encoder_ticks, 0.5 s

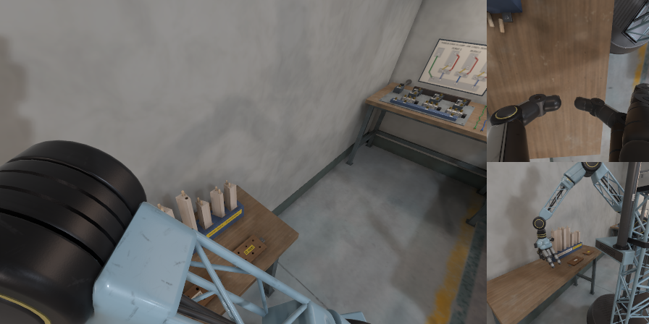R joints -75 38 5 105 -6 41 -126, 190 624 135, 1 -7 -100, -86 -51 3, 21, tips 0 -23 158, 30 120 161, 0 21 160, -30 125 157. Torso joints 466. Base. Camera 25 193 908, 76 -10 -64, -13 -99 0
1192,2483,2101,3238,1975,2520,609,21,0,-23,158,30,120,161,0,21,160,-30,125,157,466,0,0,2048

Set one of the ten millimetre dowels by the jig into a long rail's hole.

1272,2585,2055,3123,1942,2606,511,21,0,-24,158,30,122,159,0,21,160,-30,125,157,466,0,0,2048
